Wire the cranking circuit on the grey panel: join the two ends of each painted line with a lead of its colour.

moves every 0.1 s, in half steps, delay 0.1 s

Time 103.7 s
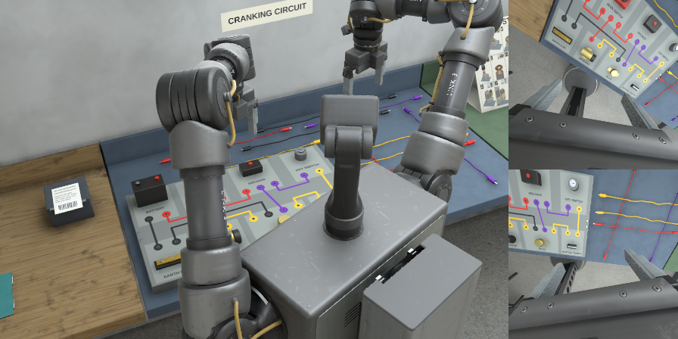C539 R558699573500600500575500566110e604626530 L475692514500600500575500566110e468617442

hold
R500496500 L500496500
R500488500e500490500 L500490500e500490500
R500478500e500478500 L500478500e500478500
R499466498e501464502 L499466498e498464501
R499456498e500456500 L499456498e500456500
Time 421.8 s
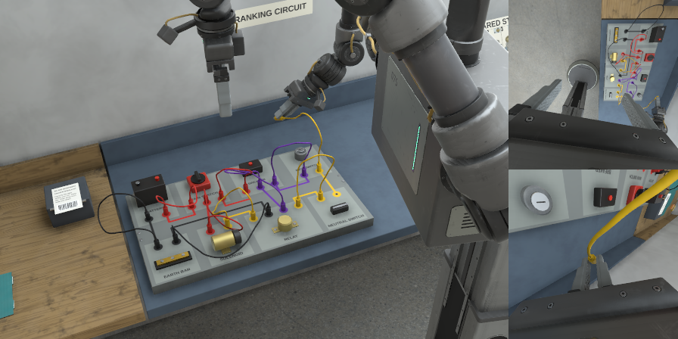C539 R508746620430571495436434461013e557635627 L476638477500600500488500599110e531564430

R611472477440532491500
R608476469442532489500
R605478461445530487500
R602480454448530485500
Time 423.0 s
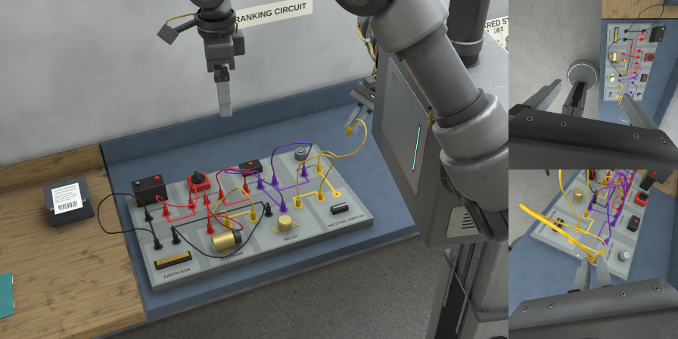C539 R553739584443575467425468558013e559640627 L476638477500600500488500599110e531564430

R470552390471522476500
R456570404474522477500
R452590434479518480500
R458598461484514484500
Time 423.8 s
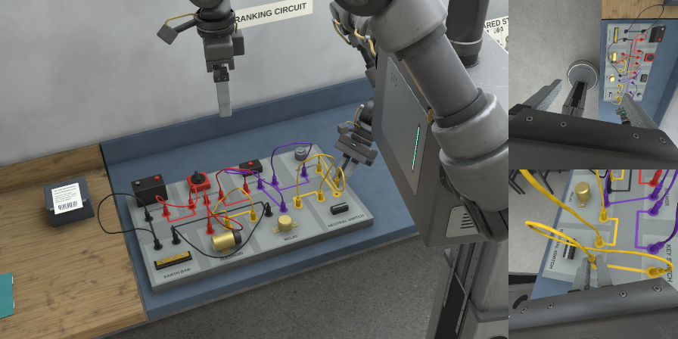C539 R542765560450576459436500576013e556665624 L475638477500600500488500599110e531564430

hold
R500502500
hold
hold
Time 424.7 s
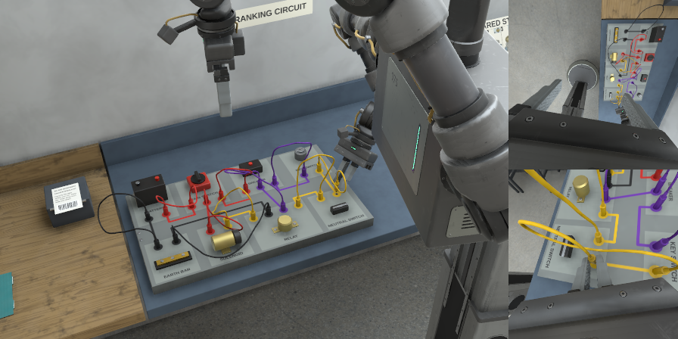C539 R542768561450576459435499576013e555669623 L476638477500600500488500599110e531564430

R500514500
R500514500
hold
hold
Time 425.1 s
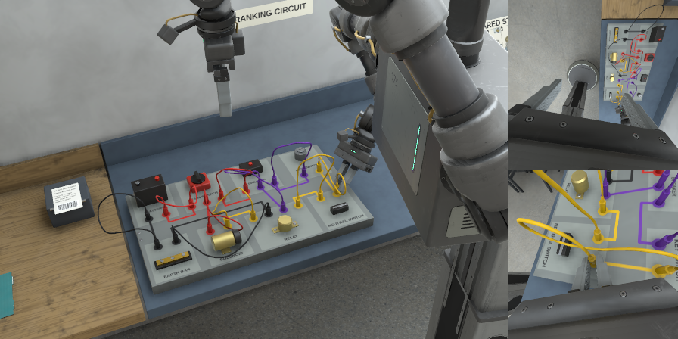C539 R542770561450576459435500576013e555670622 L476638477500600500488500599110e531563430

hold
hold
R500512500
R500518500
R500522500
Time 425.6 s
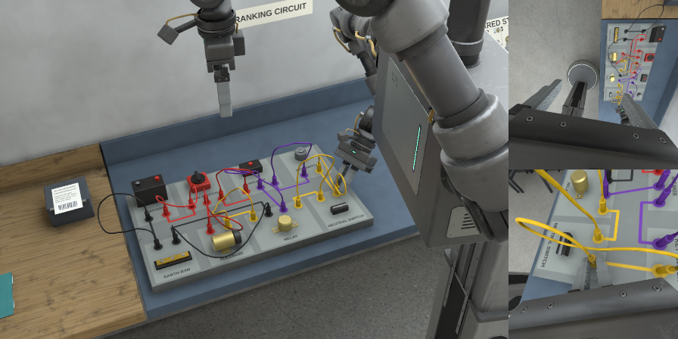C539 R542771561450576458435499576013e555671622 L476638477500600500488500599110e531564430

R500520500
R500518500
hold
hold
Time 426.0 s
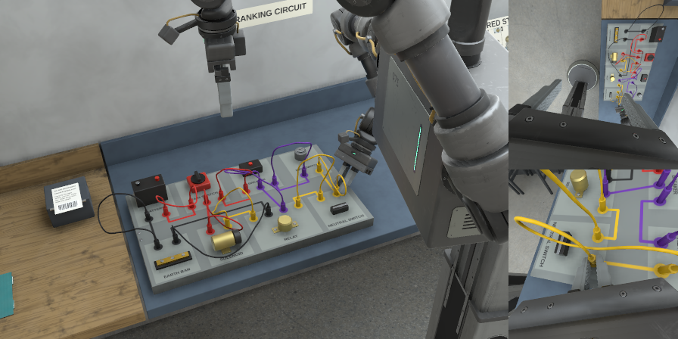C539 R542772561449575458436499577013e556672622 L476638476500600500488500599110e531563430

hold
R500512500
R500504500
R500500500
R500498500
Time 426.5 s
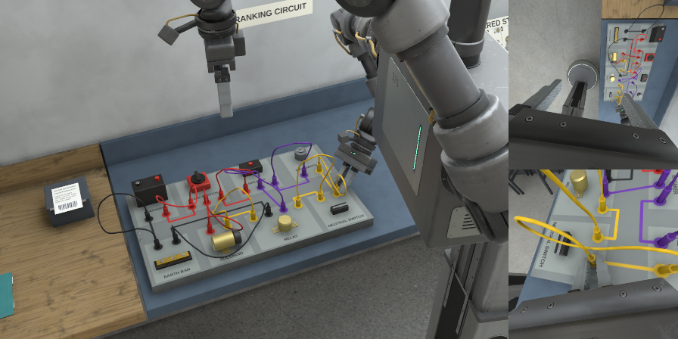C539 R542772561450576458436499577013e556672622 L476638477500600500488500599110e531564430

R500496500
hold
hold
R500500500
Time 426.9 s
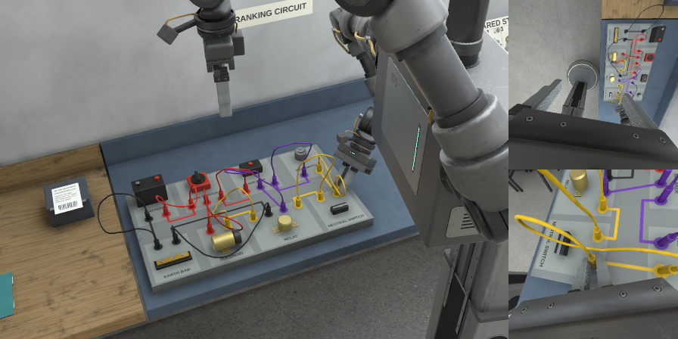C539 R542772561451577459435499576013e555671622 L475638477500600500488500599110e531564430

hold
hold
hold
R500500500500500500521
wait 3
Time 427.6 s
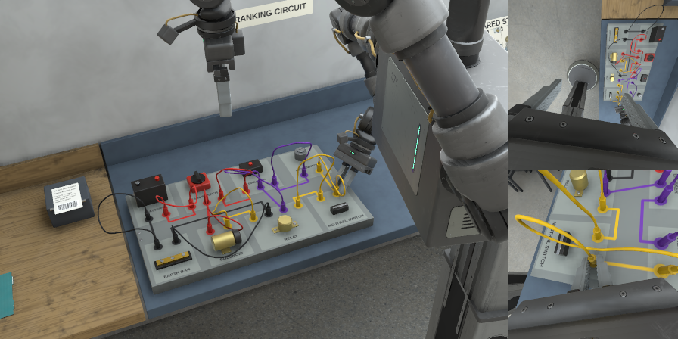C539 R542772561451577459435499576028e555671622 L475638477500600500488500599110e531564430

R502498499
R507488503
R511476509
R520460518
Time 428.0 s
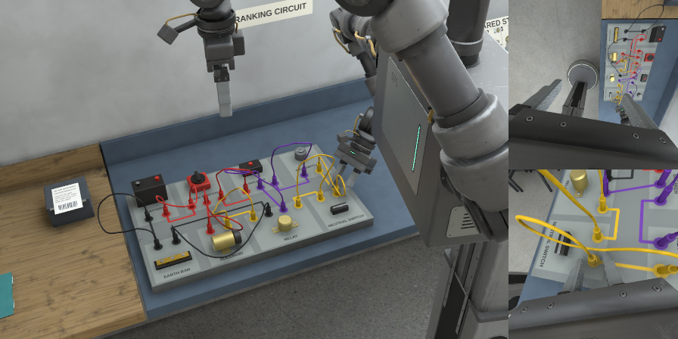C539 R542771561450576459435499576034e556671622 L475638477500600500488500599110e531564430

R525450522
R526448521
R521454517
R515470511
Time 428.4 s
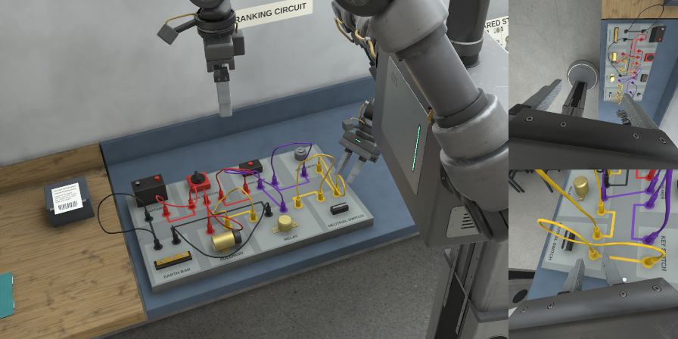C539 R546763564451577459436499576034e557663625 L476638477500600500488500599110e531564430

hold
hold
hold
hold
hold
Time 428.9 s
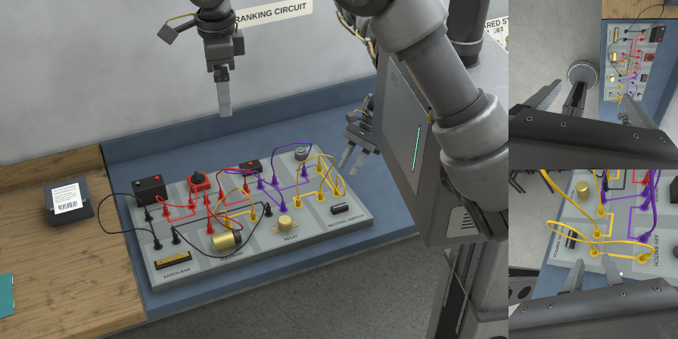C539 R548759566451577459435499576034e558659626 L475638477500600500488500599110e531564430

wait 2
R499500498
R496500498 L500500500 B500500498
L501500504 B500500495
R496500498 L500500507500502500500 B500500492
R495500496500498500500 L502500510500504500500 B500500489
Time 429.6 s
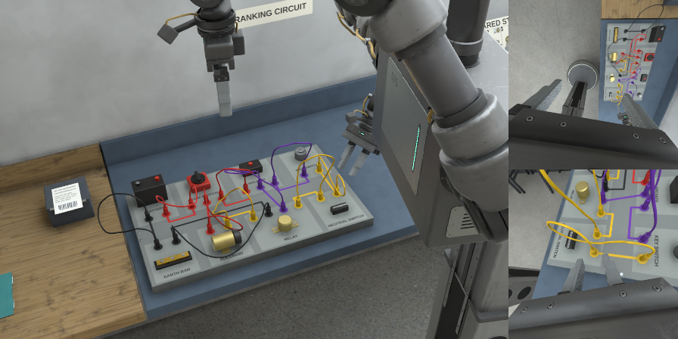C539 R548759566450577459436499577034e558659626 L475638478500600500489500599110e531564430

R491500497500496500500 L502500510 B500500486
R487500495500496500500 L504500512500502500500 B500500484
R483500493500496500500 L501500512500502500500 B500500482
R479500490500494500500 L501500509500504500500 B500500480
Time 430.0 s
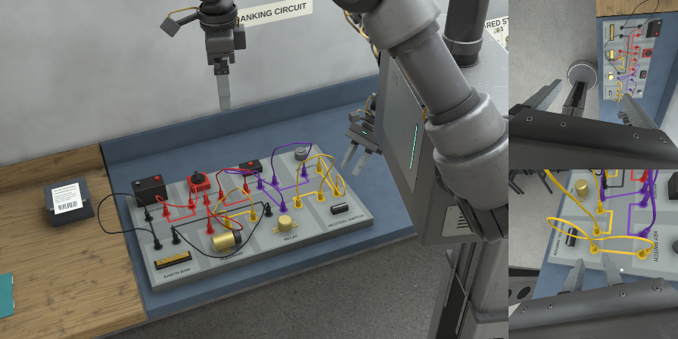C539 R550759567450577460437499578034e564659627 L476638484500600500494500600110e530564434

R476498490500492500500 L500500507 B500500478
R475498488500492500500 L502500506 B500500477
R472498488500492500500 L502500506 B500500476
R471500486500490500500 L503500505500502500500 B500500476
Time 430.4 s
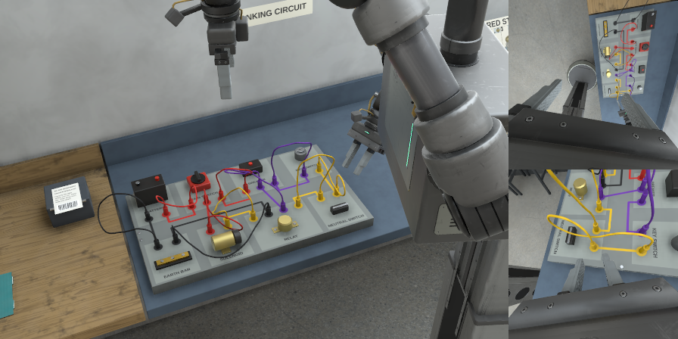C539 R552759567449577461439499579034e575656629 L478638494500600500503500600110e527565440

R469500487500490500500 B500500476
R466500487500490500500 B500500476
R466500487500490500500 B500500476
R465498485500490500500 B500500477
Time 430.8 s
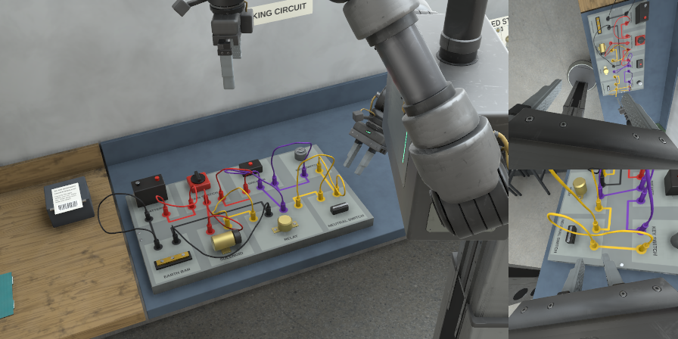C539 R553759568449577461439499579034e582655630 L480638501500600500510500600110e526565444

R468500486500490500500 L499500498 B500500478
R468500486500490500500 L499500496500498500500 B500500480
R469500487500490500500 L497500492 B500500483
R471498486500492500500 L496500491 B500500485
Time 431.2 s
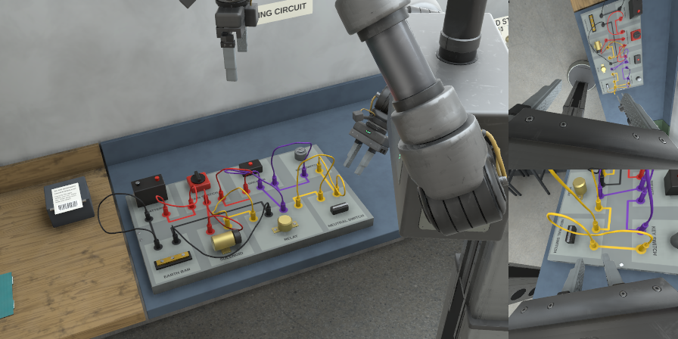C539 R552759568449576461439499579034e591655630 L482638508500600499516500599110e524565448

R472498488500492500500 L495498489500498500500 B500500487
R478500489499494498500 L498500490 B500500490
R480500492500494500500 L498500490500496500500 B500500493
R485500493500496500500 L498500490 B500500495
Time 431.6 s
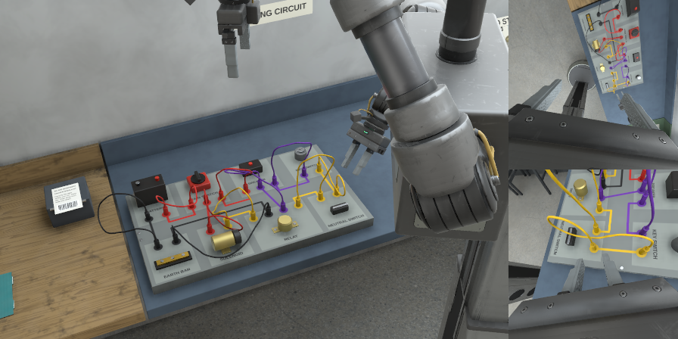C539 R551759567449576460438499578034e595655630 L482638510500600499518501598110e523564449

R488498494500496500500 L496498488
R489498495 L496500488500498500500
R492500496500498500500 L495500489
R496500498500498500500 L497500492500498500500
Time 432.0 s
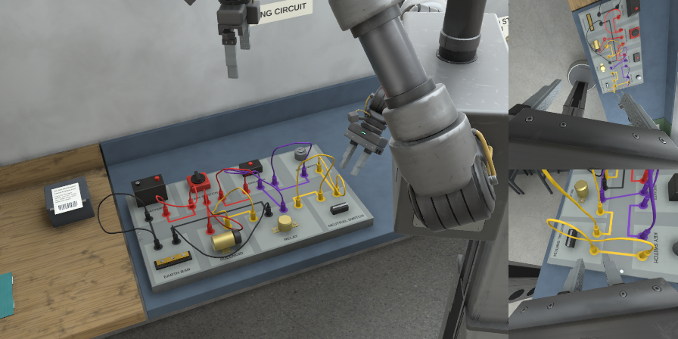C539 R549759566450576459437500577034e596655630 L482638509500600499518501598110e523564448

hold
R500500500 L499500498500498500500
L500500500
hold
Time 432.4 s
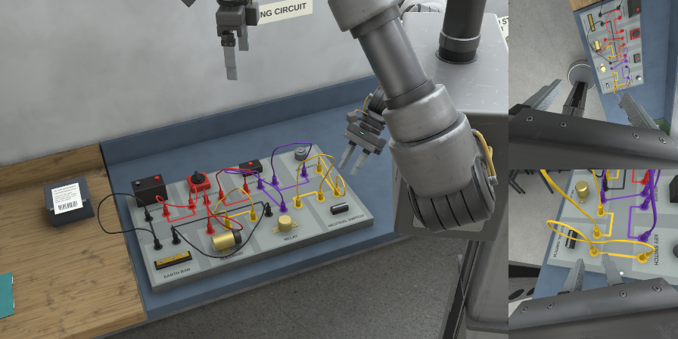C539 R549759566450576459436500577034e596655630 L482638508500600499517501599110e522563448

hold
R499494520503496501494
R500486546505490504500
R496474583512478506500
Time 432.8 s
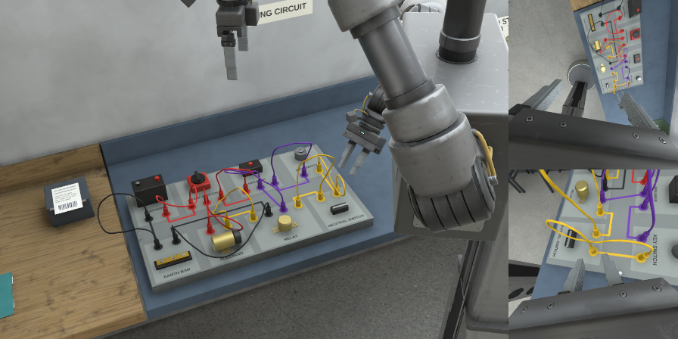C539 R548759568451577459435499576028e596655630 L482638508500600499516501599110e522564448

R492464605516464509500
R482454617520450511500
R475446612519442514500
R465438600517436515500
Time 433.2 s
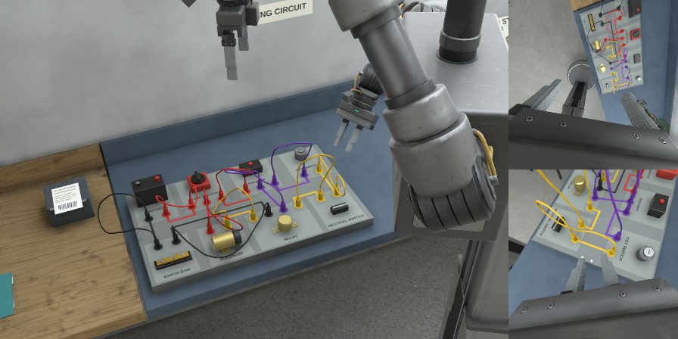C539 R546750590458578454416485552028e601638630 L482638508500600499516501599110e522564448

R457434586514434517500
R446430566513434518500
R438430550512432521500
R430428532513432523500
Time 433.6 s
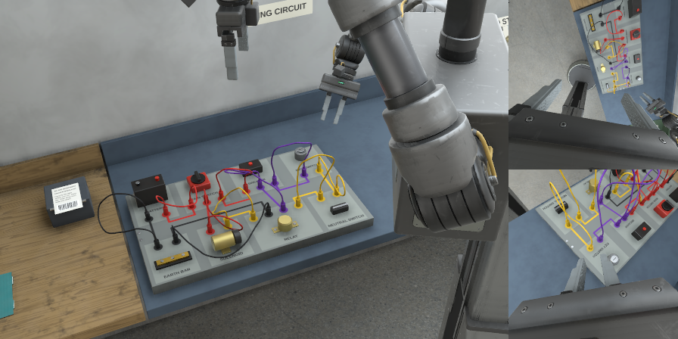C539 R538739603469579447405473515028e601634630 L482638508500600499516501599110e522564448

R425432518512432524500
R422438503513432525500
R419442493512432528500
R418450479512432528500
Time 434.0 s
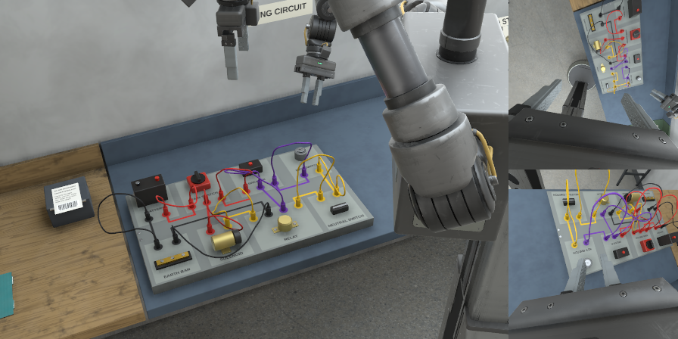C539 R522725606482579442417456466028e591644632 L482638508500600499516501599110e522563448

R415456472513432530500e397560496
R414462464514432531500e391536493
R415468459517436532500e395506492
R417474450519438531500e402492488
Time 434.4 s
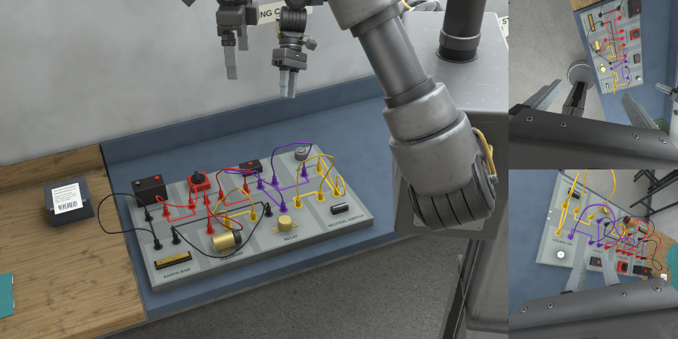C539 R507717602490581443445447435028e576652631 L482638509500600499516501599110e522563448

R418478445521440530500e402478485
R421482443522442528500e407470482
R423486439524444527500e409462478
R429488432525446526500e414458474
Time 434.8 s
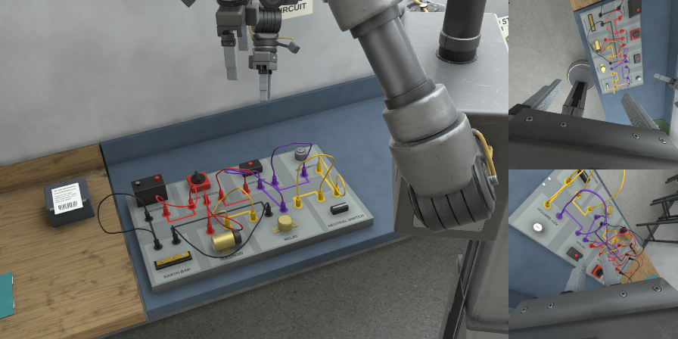C539 R492714591495587451486451414028e558649628 L482638508500600499516501599110e522563448

R430490427527448525500e413450470
R437490420528448522500e412440461
R442488416528450519500e409432449
R447486410530452516500e406436441
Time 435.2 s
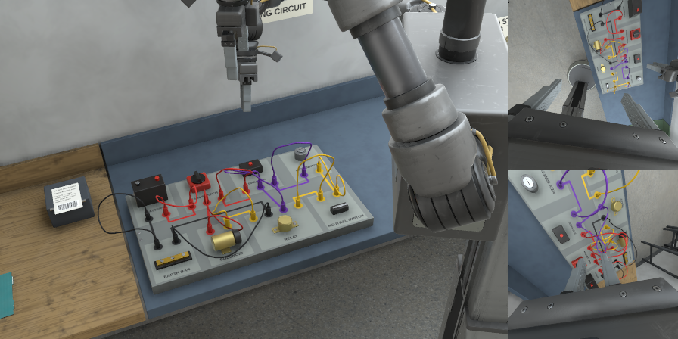C539 R478711575496595468529470409028e537636620 L482638509500600499516501599110e523564448

R452488407531452513500e401446427
R455490397528452509500e393448409
R462496393528454505500e397446396
R466502385527456503500e398448381
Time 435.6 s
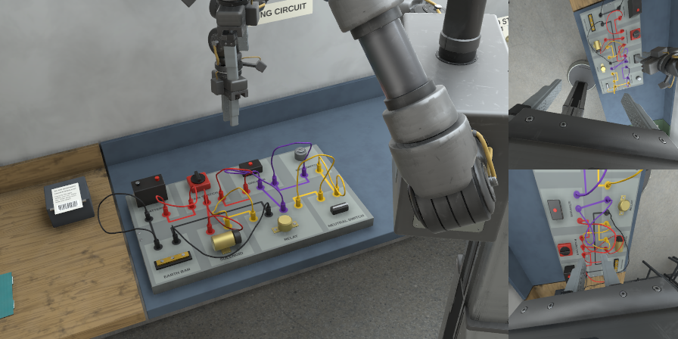C539 R469710557497599486557490419028e517626604 L482638508500600499516501599110e522564448

R468516381524456500500e403466370
R476546388519458499500e413502375
R482582403514464495500e427538388
R490616434508476497500
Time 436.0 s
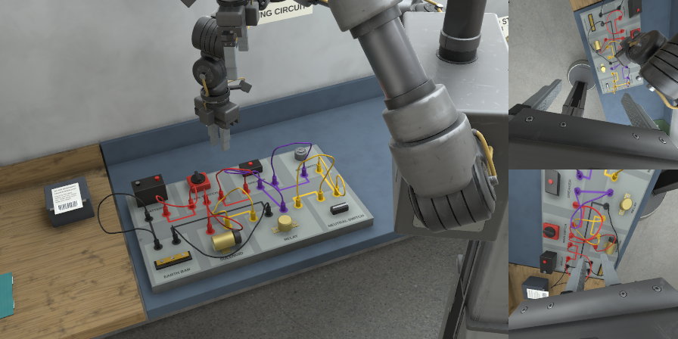C539 R464715537499600498576499435028e503622585 L482638508500600499516501599110e522563448

R494632463
R500638486e481606476
R501628494
R503602498
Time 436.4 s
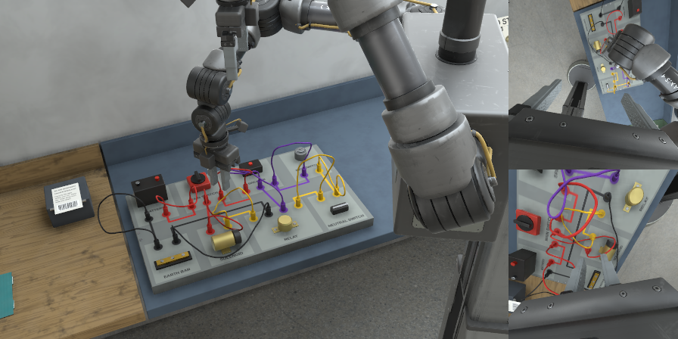C539 R463740530501600500581500441028e495638572 L482638508500600499516501599110e522564448

R502570499
R502540499
R500520500
hold
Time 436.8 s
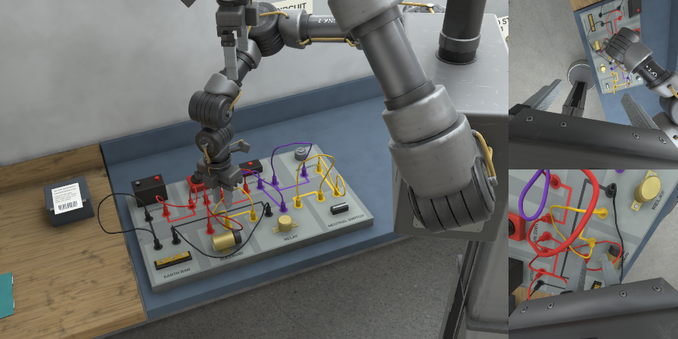C539 R463753530500600500580500441028e494649570 L482638508500600499516500599110e522564448

hold
hold
hold
hold
R503502505
